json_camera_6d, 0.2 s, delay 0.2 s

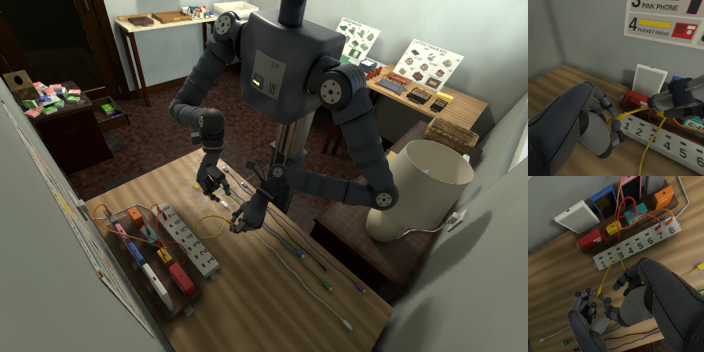R -130 59 766, 54 83 13, -80 47 37, 15, tips 15 26 124, 15 68 125, 6 43 74, -10 40 66, -22 39 60. L -106 157 794, -74 53 41, -2 -64 77, 0, tips 17 -37 106, 19 -55 108, 7 -45 63, -10 -43 56, -22 -42 51. Base. Camera 856, 12 -68 -72
{"right": {"position": [-0.130, 0.059, 0.766], "rotation": [-0.243, 0.305, -0.921, -0.803, 0.469, 0.368], "gripper": 0.015, "thumb": [0.015, 0.026, 0.124], "index": [0.015, 0.068, 0.125], "middle": [0.006, 0.043, 0.074], "ring": [-0.010, 0.040, 0.066], "little": [-0.022, 0.039, 0.060]}, "left": {"position": [-0.106, 0.157, 0.794], "rotation": [-0.669, -0.566, -0.481, -0.018, -0.635, 0.772], "gripper": 0.000, "thumb": [0.017, -0.037, 0.106], "index": [0.019, -0.055, 0.108], "middle": [0.007, -0.045, 0.063], "ring": [-0.010, -0.043, 0.056], "little": [-0.022, -0.042, 0.051]}, "base": [0.000, 0.000, 0.000]}

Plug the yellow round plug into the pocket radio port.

{"right": {"position": [-0.127, 0.061, 0.765], "rotation": [-0.243, 0.305, -0.921, -0.803, 0.470, 0.367], "gripper": 0.015, "thumb": [0.016, 0.025, 0.124], "index": [0.016, 0.068, 0.125], "middle": [0.006, 0.044, 0.075], "ring": [-0.010, 0.041, 0.066], "little": [-0.021, 0.039, 0.059]}, "left": {"position": [-0.117, 0.147, 0.796], "rotation": [-0.645, -0.570, -0.509, -0.043, -0.638, 0.769], "gripper": 0.000, "thumb": [0.018, -0.043, 0.104], "index": [0.020, -0.049, 0.104], "middle": [0.007, -0.045, 0.063], "ring": [-0.010, -0.044, 0.056], "little": [-0.022, -0.042, 0.051]}, "base": [0.000, 0.000, 0.000]}
